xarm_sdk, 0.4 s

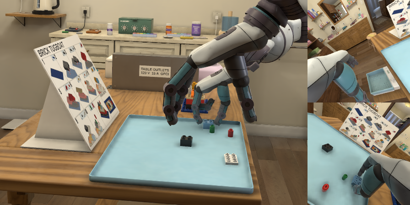R 679 -107 33, 2 1 -100, 98 20 2, 20, tips 21 30 153, 23 86 154, 9 54 92. L 582 542 215, 0 0 -100, -94 -33 0, 119, tips 22 14 152, 30 -130 154, 6 -130 154. Base. Camera 458 1436 438, 24 -94 -23, -97 -26 4
right.set_servo_cartesian([679.3, -106.8, 33.1, 178.7, -0.4, 101.4])
right.set_gripper_position(142)
right.move_thumb(21.5, 29.8, 153.0)
right.move_index(22.8, 85.8, 154.2)
right.move_middle(8.7, 54.3, 92.0)
left.set_servo_cartesian([581.7, 541.5, 214.7, 179.8, -0.1, -70.8])
left.set_gripper_position(850)
left.move_thumb(21.5, 13.6, 151.9)
left.move_index(29.9, -129.6, 153.6)
left.move_middle(5.8, -130.1, 154.5)
base.move(0.0, 0.0, 0.0)

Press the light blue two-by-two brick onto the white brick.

right.set_servo_cartesian([679.6, -106.9, 31.5, 178.6, -0.4, 101.4])
right.set_gripper_position(118)
right.move_thumb(21.3, 33.3, 153.0)
right.move_index(22.7, 84.0, 154.2)
right.move_middle(8.7, 54.7, 91.7)
left.set_servo_cartesian([581.7, 541.7, 214.5, 179.8, -0.1, -70.8])
base.move(0.0, 0.1, 0.0)
